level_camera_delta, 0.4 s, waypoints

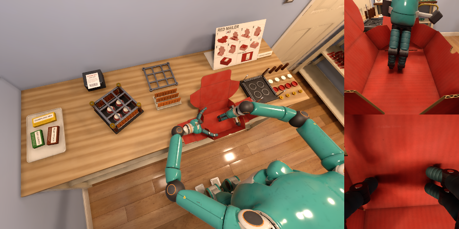R 441 953 415, -9 98 16, -94 -3 -35, 60, tips 0 -39 145, 12 38 146, -12 37 146. L 315 882 349, 91 18 36, 35 8 -93, 126, tips 0 87 137, 12 -89 137, -12 -91 137. Base. Camera 974, 8 91 40, 100 -8 0

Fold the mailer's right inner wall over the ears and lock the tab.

R500510499501500497505t500500500i500511502m500500500 L498502502500500500500t500485508i500514506m500515507 B500500500
